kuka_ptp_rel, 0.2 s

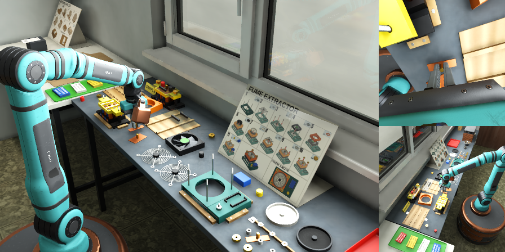R joints -42 -5 123 0 62 120, 434 337 33, 0 0 -100, 98 22 0, 10. Base. Camera 180 -1197 894, 27 83 -49, 95 -32 -2

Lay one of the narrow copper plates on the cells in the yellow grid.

PTP_REL {A1 -2.23, A2 -0.65, A3 -3.24, A4 0.00, A5 3.89, A6 2.23}
GRIP(0.0)
